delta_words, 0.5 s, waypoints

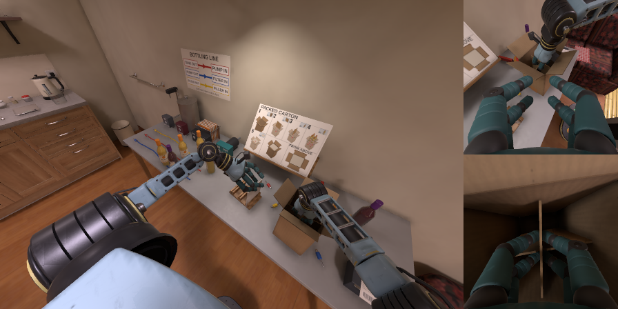R 313 649 322, 21 97 14, 64 -3 -77, 0, tips 19 -6 130, 19 6 130, -19 6 130, -19 -6 130. L 96 467 361, 81 57 -14, -17 -1 -99, 24, tips 19 20 131, 19 -20 131, -19 -20 131, -19 20 131. Base. Head 38 42. Camera 847, 0 67 74, 100 0 0

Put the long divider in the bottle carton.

R down 9 ccw 9t500521488i500463469m500464470r500534473 L close 1i500500500m500500500r500500500 B500500500
